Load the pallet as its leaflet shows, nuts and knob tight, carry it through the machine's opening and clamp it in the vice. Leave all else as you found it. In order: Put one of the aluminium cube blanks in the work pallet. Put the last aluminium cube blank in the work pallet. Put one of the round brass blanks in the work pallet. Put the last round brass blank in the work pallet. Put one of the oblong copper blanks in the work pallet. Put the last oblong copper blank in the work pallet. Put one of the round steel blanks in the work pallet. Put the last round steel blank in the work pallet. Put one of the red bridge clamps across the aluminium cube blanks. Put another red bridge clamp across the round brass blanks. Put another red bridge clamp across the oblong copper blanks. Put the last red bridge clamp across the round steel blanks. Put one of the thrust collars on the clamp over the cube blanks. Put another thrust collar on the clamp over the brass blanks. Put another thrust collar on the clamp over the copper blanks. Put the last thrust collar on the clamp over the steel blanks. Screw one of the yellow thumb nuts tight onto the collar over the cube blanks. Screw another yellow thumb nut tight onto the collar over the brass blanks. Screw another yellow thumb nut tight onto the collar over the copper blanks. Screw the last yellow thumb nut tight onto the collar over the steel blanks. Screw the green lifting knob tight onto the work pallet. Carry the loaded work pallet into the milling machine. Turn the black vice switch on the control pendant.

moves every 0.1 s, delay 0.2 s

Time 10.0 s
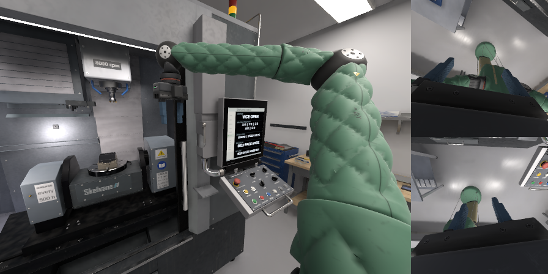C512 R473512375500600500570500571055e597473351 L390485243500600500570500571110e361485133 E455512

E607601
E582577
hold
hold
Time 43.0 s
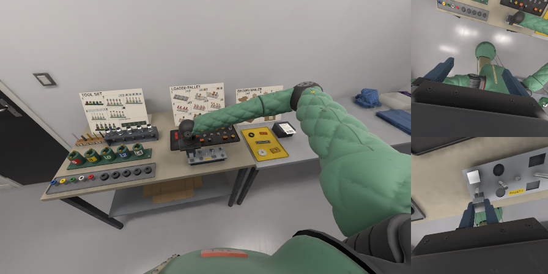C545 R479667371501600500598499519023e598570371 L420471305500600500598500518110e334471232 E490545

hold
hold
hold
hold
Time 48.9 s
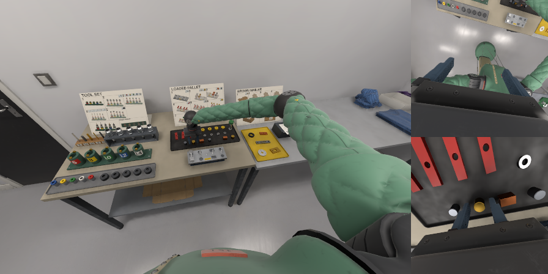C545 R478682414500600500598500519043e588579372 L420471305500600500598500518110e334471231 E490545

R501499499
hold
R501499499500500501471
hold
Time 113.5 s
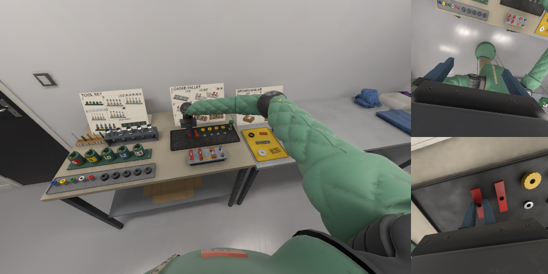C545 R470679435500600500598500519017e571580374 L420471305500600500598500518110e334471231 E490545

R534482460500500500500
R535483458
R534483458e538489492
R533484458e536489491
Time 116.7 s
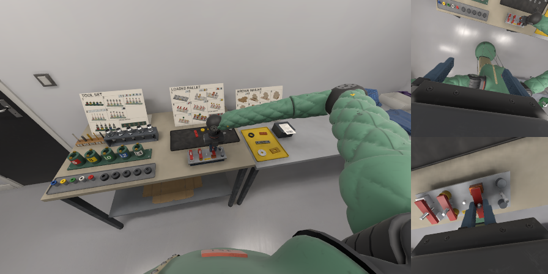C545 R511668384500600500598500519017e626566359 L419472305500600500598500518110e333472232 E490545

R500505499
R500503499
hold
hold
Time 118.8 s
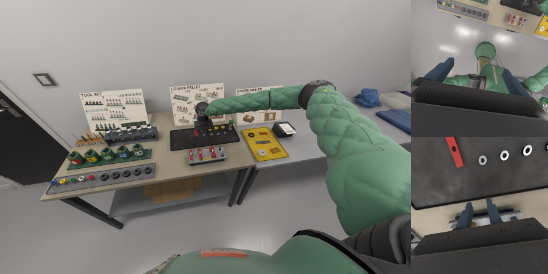C545 R495667414500600499597500523032e604567369 L420471305500600500598500518110e333471231 E490545

R477514544501498500500
R482511535501498500500
R492504517
R500499504
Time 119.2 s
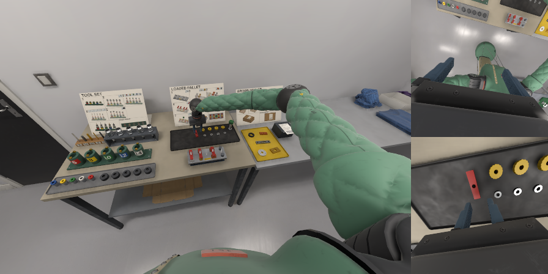C545 R484673434500600499596500527036e586573373 L420471305500600500598500518110e333471231 E490545

hold
hold
R501510498
R500521499
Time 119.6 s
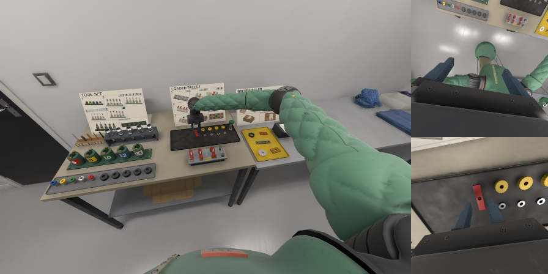C545 R482674438500600500596500527036e583575373 L420471304500600500598500518110e334471231 E490545

R500523499e484515500
R500515500
R501507499
hold
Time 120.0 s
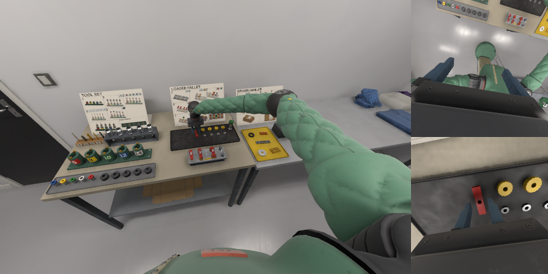C545 R481683438500600500596500527036e579579373 L420471305500600500598499518110e334471231 E490545

R502498499
R502499499500500501464
hold
R501499499500500500500
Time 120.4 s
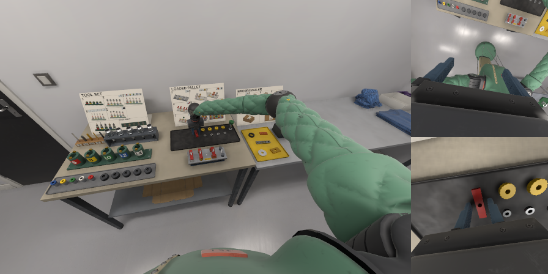C545 R482684438500600500596500527036e580579373 L420471304500600500598500518110e334471231 E490545

hold
hold
R501499499
hold
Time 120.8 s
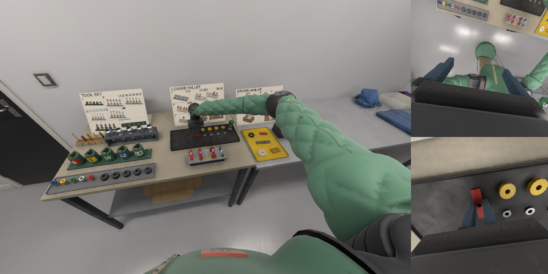C545 R481684438500600500596500527017e580579373 L420471305500600500598500518110e333471231 E490545

hold
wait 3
R501482499
R504468496
R515468483500501500500
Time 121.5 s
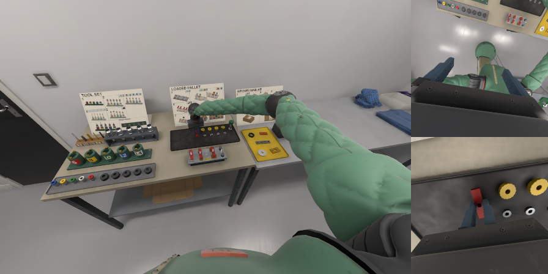C545 R482684438500600500596500527017e580579373 L420471305500600500598500518110e334471231 E490545

R527478467
R534482461500502500500
R535483460
R535484459499502500500
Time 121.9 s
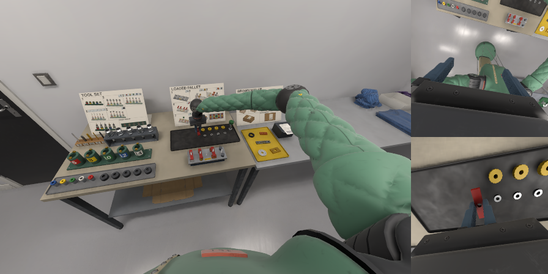C545 R489672429500600501596500526017e597570371 L420471304500600500598499518110e334471231 E490545

R534484459499502500500e538490487
R533484460499502500500e536490486
R534484458499502500500e539490483
R534484459499502500500e537491482
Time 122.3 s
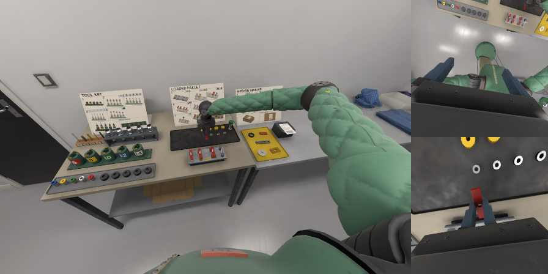C545 R503665412500600501597500523017e615565365 L420471305500600500598500518110e333472231 E490545

R535484459500502500500
R535484459500502500500
R532487462499502500500
R520501476
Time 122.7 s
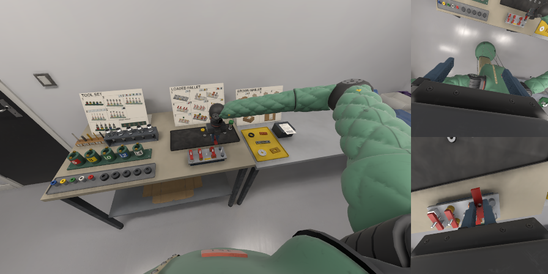C545 R516660397499600501598500521017e629561358 L420471305501600500598499518110e333472231 E490545

R507516491
R500515499
hold
hold
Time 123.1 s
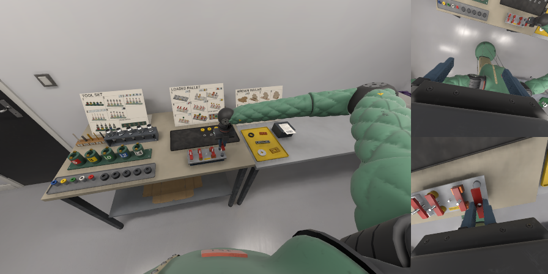C545 R524661387499600500598501519017e637563352 L419471305500600500598500518110e332472233 E490545

R501498498
hold
hold
R501500499
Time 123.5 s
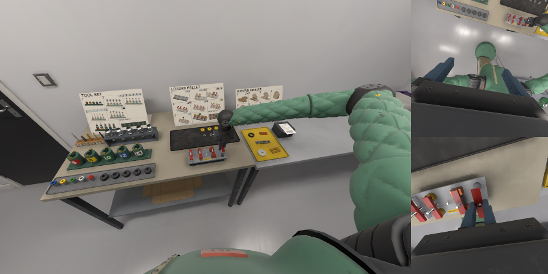C545 R524662387499600500598501519017e638562351 L420471305500600500598500518110e333471231 E490545

R500501500
R500502500
R500503499
R501503499
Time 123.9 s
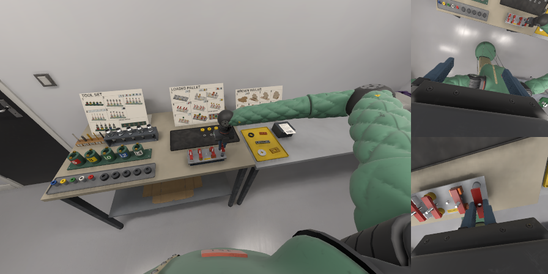C545 R524662387499600500598501519017e638563352 L419471305500600500598500518110e333471232 E490545

R501503499
R501504499e494501504
R500505499
R500504499
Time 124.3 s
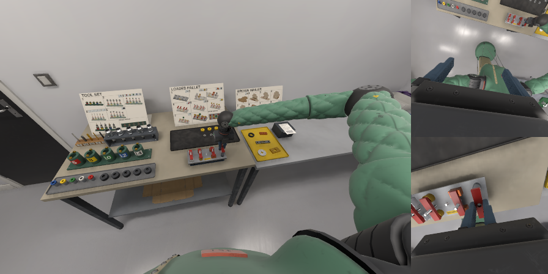C545 R524664387499600500598501519017e637563352 L420471305500600500598500518110e333471232 E490545

R500504499
R500504499
R500504499
R501504499
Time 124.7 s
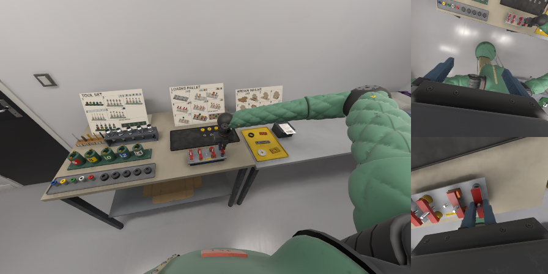C545 R524667387499600500598501519017e637565352 L419471305500600500598500518110e333472232 E490545

R501504499
R500505499
R500504499
hold
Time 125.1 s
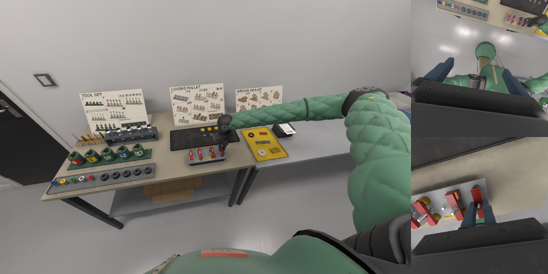C545 R525669387499600500598501519017e637565352 L420471305500600500598500518110e333472232 E490545

hold
R501500499500500500511
hold
hold
hold
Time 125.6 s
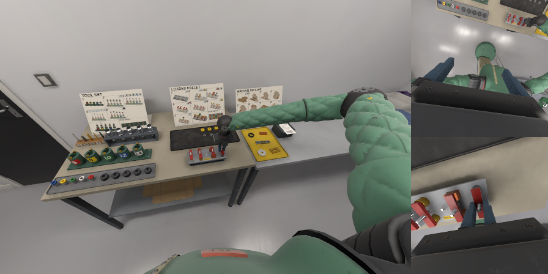C545 R524670387499600500598501519017e636566353 L419471305500600500598500518110e333472232 E490545

R500491499
R500476499
R498469502
R494475510
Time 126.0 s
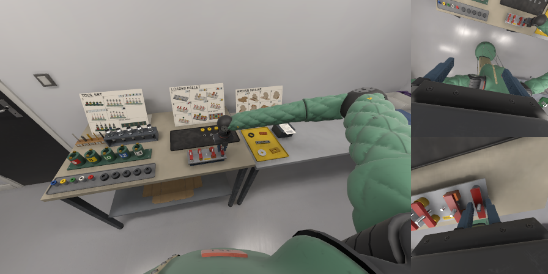C545 R524668387499600500598501519028e637564352 L419471305500600500598500518110e333471232 E490545

R488486521500500500503
R482501531e471501519
R479511536500500500505
R478514538
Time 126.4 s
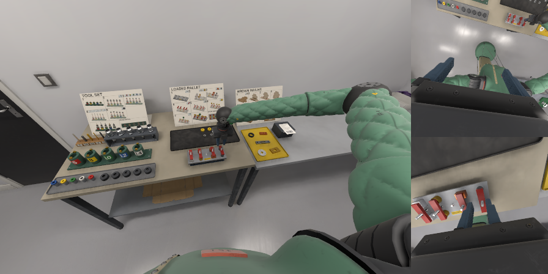C545 R521660392499600500598501519028e635562354 L419471305500600500598500518110e332472232 E490545

R477513538
R478513538
R479512537501500500504
R479512537
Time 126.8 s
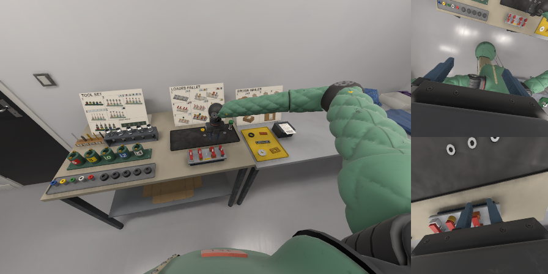C545 R512665408499600499598501519033e621565361 L419471305500600500598500518110e333471231 E490545

R478513538e456513516
R479513538
R483510531
R492505515
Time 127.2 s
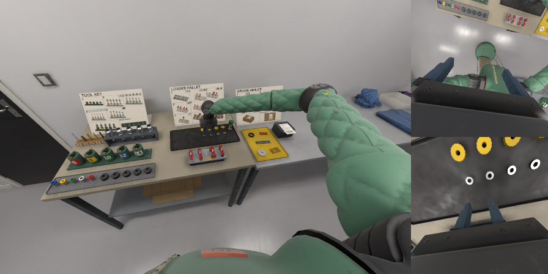C545 R502672425500600499598500519037e606570368 L420471305500600500598500518110e333472231 E490545

R499500503501500500503
R502498498
hold
hold
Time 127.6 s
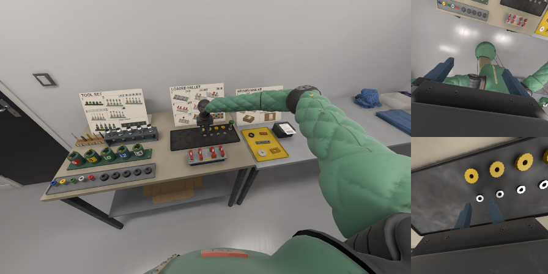C545 R498675433500600500598500519038e598572370 L420472305501600500598499518110e334471231 E490545

hold
hold
hold
hold
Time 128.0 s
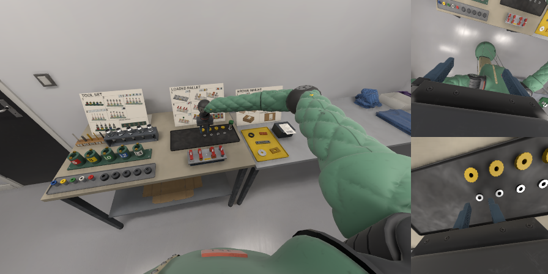C545 R497675433500600500598500519040e598572370 L420472305500600500598500518110e333472231 E490545

R502509499
R502519499
R501521499
R501517499
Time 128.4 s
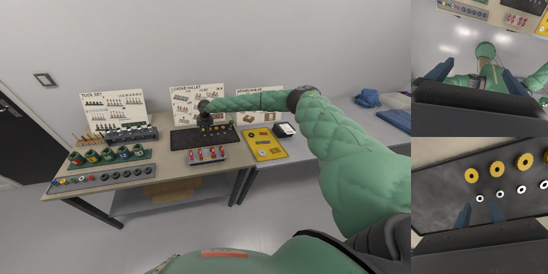C545 R498677433500600500598500519040e598573370 L420472305500600500598500518110e333471231 E490545

R501508499
R501501499
R501498499
R501499499500500500460
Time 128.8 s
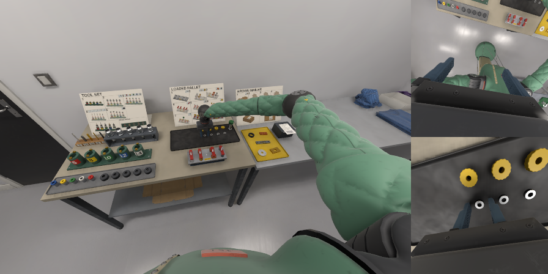C545 R498684433500600500598500519040e596577370 L420472305500600500598500518110e333471231 E490545

hold
hold
hold
hold
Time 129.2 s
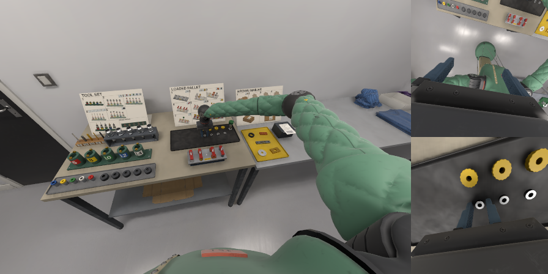C545 R498684433500600500598500519019e596578370 L420471305500600500598500518110e333471231 E490545

hold
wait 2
R502482499
R501467496
R495469481
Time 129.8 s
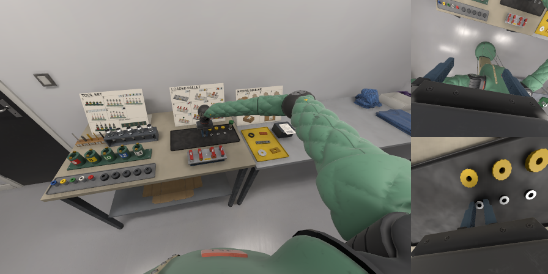C545 R498684433500600500598500519019e597576370 L420472305500600500598500518110e333471231 E490545

R488481464
R485485457e500494501
R485486458e497493502
R485487457
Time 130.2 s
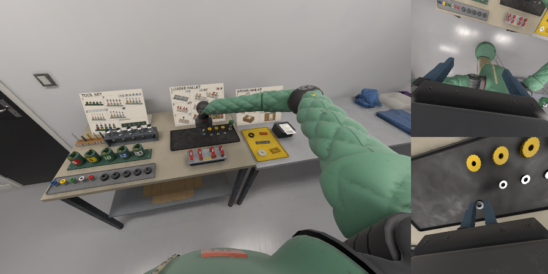C545 R494673423500600500598500519019e600570370 L420471305500600500598500518110e333472231 E490545

R485486457
R486486458
R486486457
R486486456
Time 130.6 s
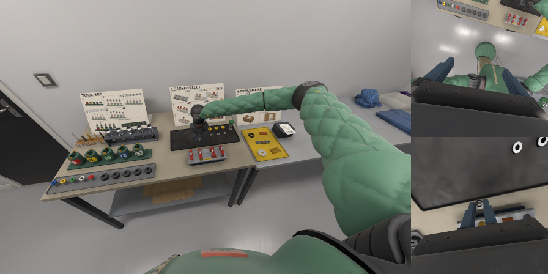C545 R488668407500600500598500519019e601568370 L420471305500600500598500518110e333471231 E490545

R485486456
R485486456e489495504
R487488461e488496504
R492496475
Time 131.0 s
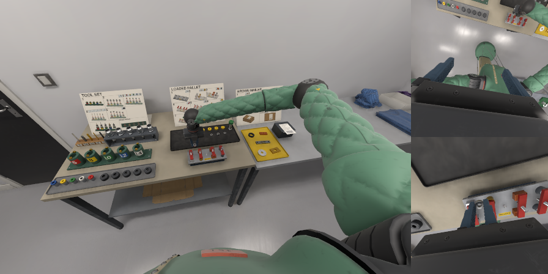C545 R482662388500600500598500519019e600566370 L420471305500600500598500518110e333471231 E490545

R498507491
R501507498
hold
hold
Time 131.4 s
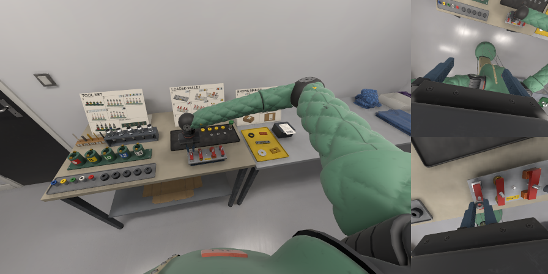C545 R478662378500600500598500519019e597566372 L420472305500600500598499518110e334471232 E490545

hold
hold
R501500499
R501501499
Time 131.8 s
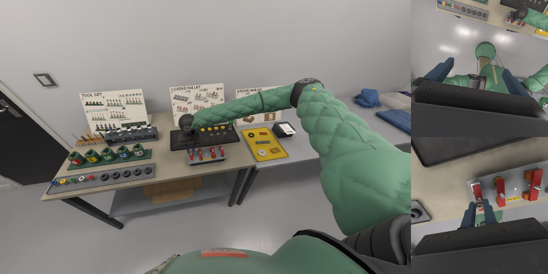C545 R478662378500600500598500519019e597566371 L420472305500600500598500518110e333471231 E490545

R501502499
R501503500
R502504500
R502504499
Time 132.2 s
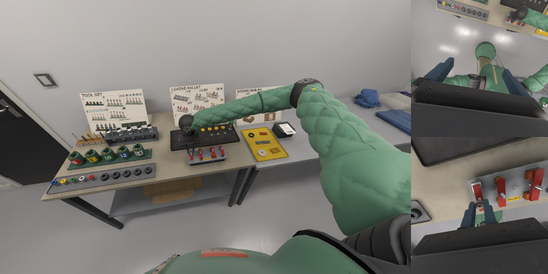C545 R478663378500600500598500519019e597567371 L420472305500600500598500518110e333471232 E490545

R501505499
R501505499
R501504499
R501504499
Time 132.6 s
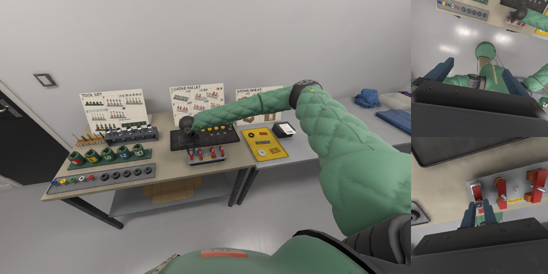C545 R478665378500600500598500519019e597568371 L420472305500600500598500518110e333471232 E490545

R501504499
R501503499
hold
hold
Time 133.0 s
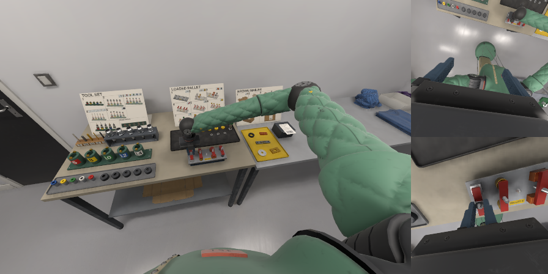C545 R478668378500600500598500519019e596569371 L420472305500600500598500518110e333471232 E490545

hold
hold
R501499499500500500511
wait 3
R501491499
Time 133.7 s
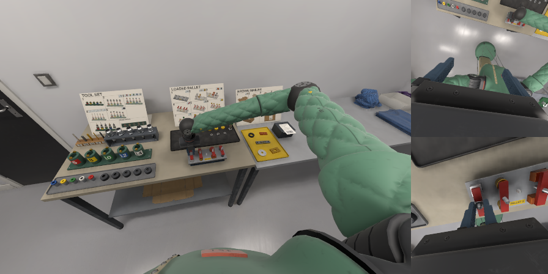C545 R478668378500600500598500519025e596569371 L420472305500600500598500518110e333471232 E490545

R501476499
R506472507
R514484521
R521498533500500500503
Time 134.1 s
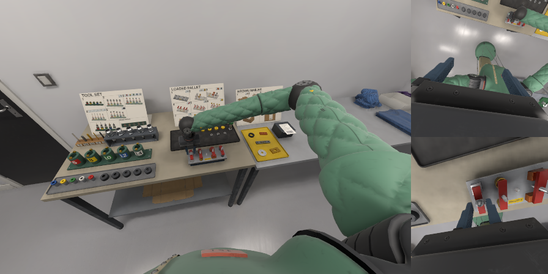C545 R478664378500600500598500519030e597567371 L420472305500600500598500518110e333471231 E490545

R525507542
R527512545500500500505
R528512546e507506497
R528512544e504506498
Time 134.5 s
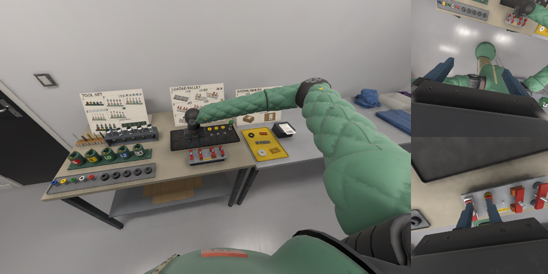C545 R485662391500600500598500519033e603565370 L420472305500600500598500518110e334471232 E490545

R527512544e501507499
R527512545501500500503e500509499
R528512546e497510500
R528513546
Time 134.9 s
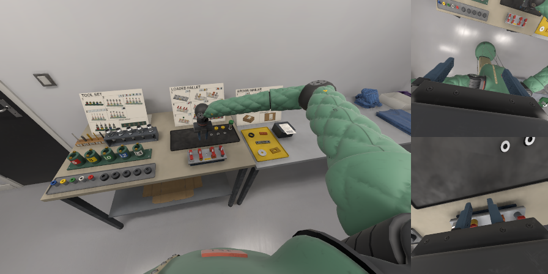C545 R498668413500600499598500519038e607567368 L420471305500600500598500518110e333472231 E490545

R528513546
R521509534
R511503516
R502499501
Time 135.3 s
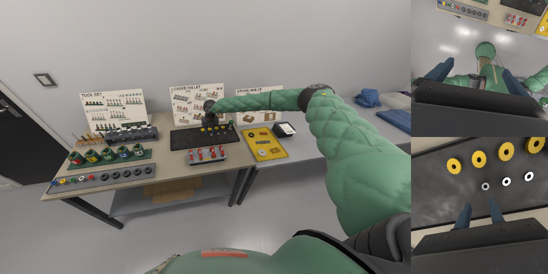C545 R509674433500600500598500519038e606571367 L420471305500600500598500518110e333471231 E490545

hold
hold
hold
hold
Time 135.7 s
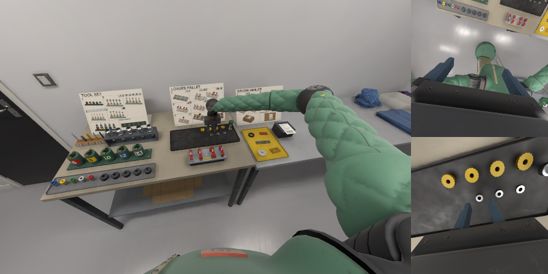C545 R510675435500600500598500519038e607571367 L420471304500600500598500518110e333471231 E490545

R501500500
hold
hold
R500498499
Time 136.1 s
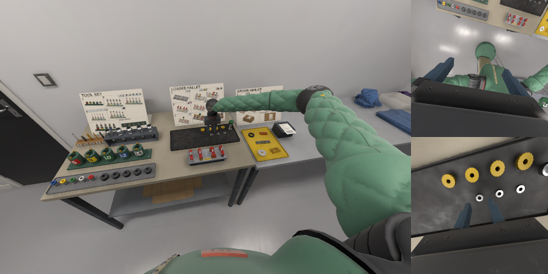C545 R510675435500600500598500519038e606571367 L420471305500600500598500518110e333471231 E490545

hold
R501500499
R502509499
R501519499
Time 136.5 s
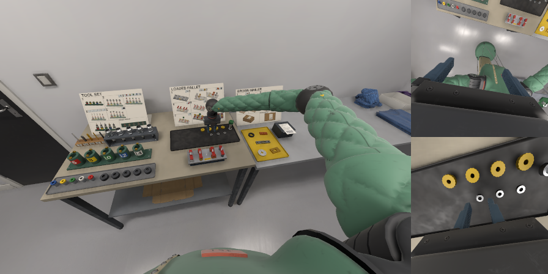C545 R510675435500600500598500519038e606571367 L420471305500600500598500518110e333471231 E490545

R501521499
R501516499500500501500
R502509499
hold
